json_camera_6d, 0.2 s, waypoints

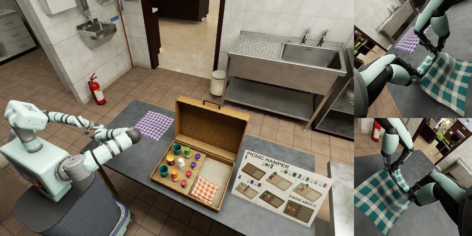R -486 160 1392, -9 68 73, 26 -69 67, 0, tips 8 37 102, 18 41 105, 4 52 103. L -558 126 1429, 15 78 61, -78 47 -41, 0, tips 13 -32 106, 19 -43 106, 3 -44 105. Base. Camera 1944, -5 -71 -70
{"right": {"position": [-0.486, 0.160, 1.392], "rotation": [-0.962, -0.249, 0.113, 0.259, -0.693, 0.673], "gripper": 0.000, "thumb": [0.008, 0.037, 0.102], "index": [0.018, 0.041, 0.105], "middle": [0.004, 0.052, 0.103]}, "left": {"position": [-0.558, 0.126, 1.429], "rotation": [0.606, 0.415, -0.679, -0.782, 0.468, -0.412], "gripper": 0.000, "thumb": [0.013, -0.032, 0.106], "index": [0.019, -0.043, 0.106], "middle": [0.003, -0.044, 0.105]}, "base": [0.000, 0.000, 0.000]}

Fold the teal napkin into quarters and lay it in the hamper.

{"right": {"position": [-0.486, 0.149, 1.382], "rotation": [-0.961, -0.252, 0.110, 0.259, -0.694, 0.672], "gripper": 0.000, "thumb": [0.015, 0.051, 0.095], "index": [0.016, 0.026, 0.097], "middle": [0.004, 0.052, 0.103]}, "left": {"position": [-0.559, 0.117, 1.420], "rotation": [0.612, 0.411, -0.675, -0.777, 0.472, -0.417], "gripper": 0.000, "thumb": [0.015, -0.057, 0.095], "index": [0.016, -0.027, 0.098], "middle": [0.004, -0.038, 0.102]}, "base": [0.000, 0.000, 0.000]}
